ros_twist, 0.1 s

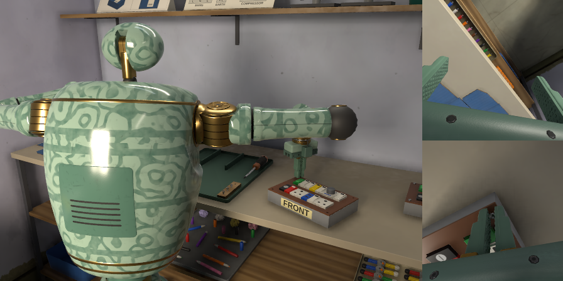R 446 -471 61, 0 0 -100, 57 -82 0, 8. L 438 351 126, -1 0 -100, -37 93 0, 110. Base. Camera -817 -398 595, 93 18 -31, 18 -98 -2

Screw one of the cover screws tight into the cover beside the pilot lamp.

right_twist: {linear: {x: 0.001, y: 0.000, z: -0.010}, angular: {x: 0.01, y: 0.01, z: -1.31}}
right_gripper: {position: 0.000}
left_twist: {linear: {x: 0.000, y: 0.000, z: 0.000}, angular: {x: 0.00, y: 0.00, z: 0.00}}
left_gripper: {position: 0.110}
cmd_vel: {linear: {x: 0.000, y: 0.000}, angular: {z: 0.00}}
